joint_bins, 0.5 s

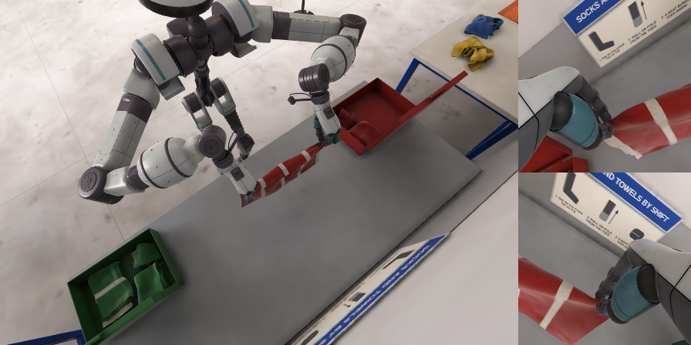R joints 90 56 -60 129 55 -92 65, 628 -190 1130, 0 0 -100, 100 -2 0, 0, tips 20 44 153, 30 63 155, 5 63 154. L joints 94 56 -65 128 55 -90 65, 637 178 1130, 0 0 -100, -100 1 0, 0, tips 24 -51 151, 28 -74 154, 6 -69 153. Torso joints 500. Base. Camera 954 -305 1988, -38 20 -90, 60 80 -7

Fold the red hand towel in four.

128 128 128 128 128 128 128 0 128 128 128 128 128 128 128 128 128 128 128 128 128 128 128 128 0 128 128 128 128 128 128 128 128 128 128 128 128 128
